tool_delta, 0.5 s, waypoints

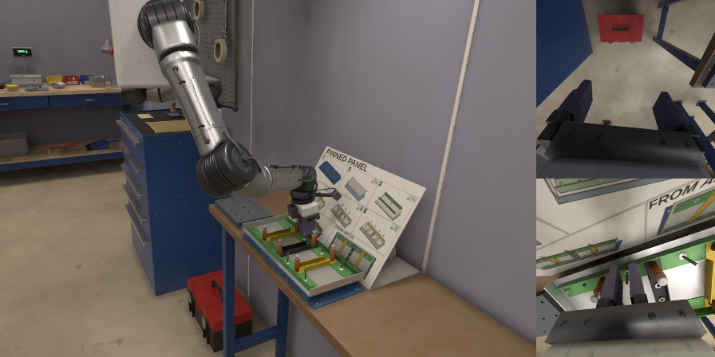R 138 559 1060, 19 98 7, 32 0 -95, 14. L -222 415 1670, 0 100 0, 31 0 -95, 94. Base. Camera 625, 1 35 94, 100 -3 0

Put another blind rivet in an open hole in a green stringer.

R516466437497497489504 L500500500 B500500500
